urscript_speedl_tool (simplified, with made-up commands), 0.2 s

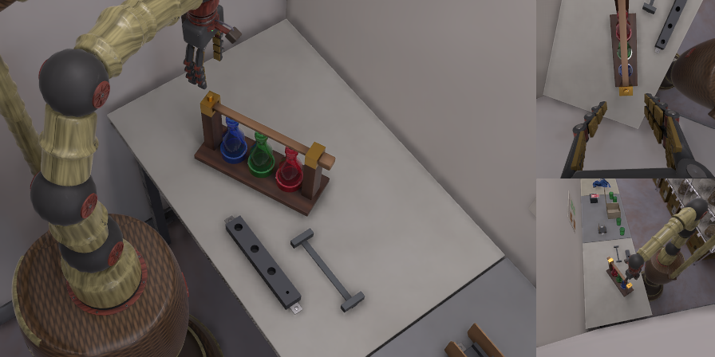R -122 1403 1086, 0 100 1, -51 1 -86, 75. Base. Camera 1756, 1 87 49, 100 -1 0

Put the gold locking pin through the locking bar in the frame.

halt
